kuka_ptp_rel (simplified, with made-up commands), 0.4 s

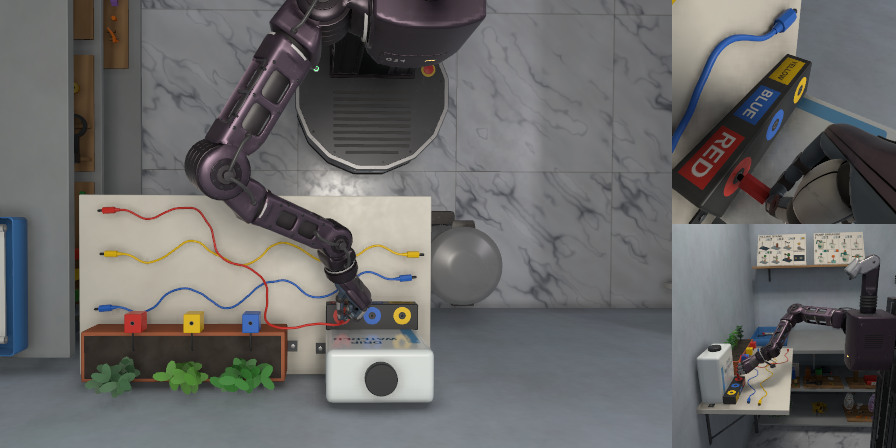R joints 96 37 -127 103 1 -41 32, 616 -117 81, 81 -36 -46, 33 93 -13, 0, tips 12 34 104, 14 43 104, 6 37 58, -8 34 51, -18 33 47. Torso joints 662. Base. Camera 399 -160 1207, 2 2 -100, 0 100 2

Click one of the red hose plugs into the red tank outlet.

PTP_REL {A1 -2.31, A2 0.28, A3 0.65, A4 -1.57, A5 -2.20, A6 0.75, A7 0.67}
SET_ring({ring_x 0.1, ring_y 0.9, ring_z -0.7})
